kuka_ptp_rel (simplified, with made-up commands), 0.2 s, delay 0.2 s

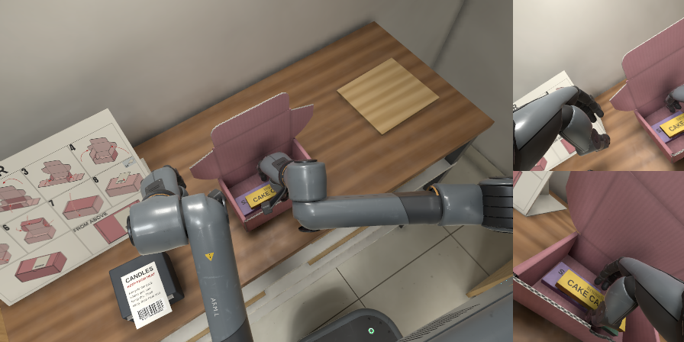R joints 27 15 -61 88 -4 -70 68, 530 45 35, 0 0 -100, 100 7 0, 50, tips 17 14 124, 27 80 125, 6 80 125, -13 40 66. L joints -1 13 -5 128 9 -84 21, 516 247 199, 8 -14 -99, -99 -9 -7, 33, tips 17 -22 123, 26 -71 124, 6 -72 124, -13 -40 67. Torso joints 762. Base. Camera 158 201 858, 46 -15 -88, -43 -90 -7

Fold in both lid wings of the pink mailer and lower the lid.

R: PTP_REL {A1 1.35, A2 1.59, A3 1.54, A4 5.78, A5 2.44, A6 -5.05, A7 -1.57}
R: GRIP(38.3)
R: SET_thumb({thumb_x 0.0, thumb_y 1.1, thumb_z 0.0})
R: SET_index({index_x -0.2, index_y -2.3, index_z 0.0})
R: SET_middle({middle_x 0.0, middle_y -2.4, middle_z 0.0})
L: PTP_REL {A1 2.19, A2 -0.39, A3 -1.26, A4 -1.32, A5 -0.86, A6 -0.67, A7 0.99}
L: GRIP(32.8)
